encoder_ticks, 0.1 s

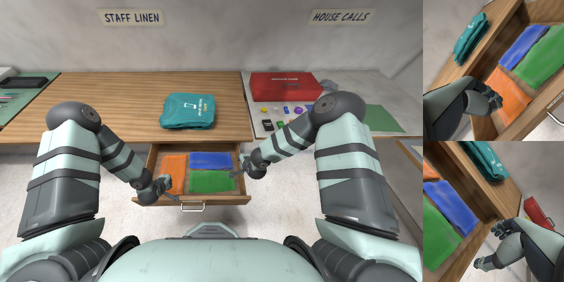R joints 109 14 26 121 29 46 0, 438 -148 851, 0 0 -100, 100 2 0, 61, tips 12 2 105, 18 76 106, 4 76 105, -11 76 102. L joints 105 20 13 134 15 59 -10, 341 201 827, -9 0 -100, -100 -1 9, 0, tips 12 -36 104, 18 -43 106, 3 -41 105, -10 -42 102. Torso joints 795. Base. Head 0 55. Camera 127 0 1517, 57 0 -82, 0 -100 0
3287,2203,2343,3427,2379,2570,2049,61,12,2,105,18,76,106,4,76,105,-11,76,102,3247,2279,2201,3568,2214,2715,1932,0,12,-36,104,18,-43,106,3,-41,105,-10,-42,102,795,0,0,2048,2049,2673

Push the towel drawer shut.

3288,2204,2343,3428,2380,2570,2050,61,12,2,105,18,76,106,4,76,106,-11,77,102,3234,2278,2204,3584,2233,2708,1950,0,13,-39,103,18,-40,104,4,-41,105,-10,-42,102,794,0,0,2048,2049,2671
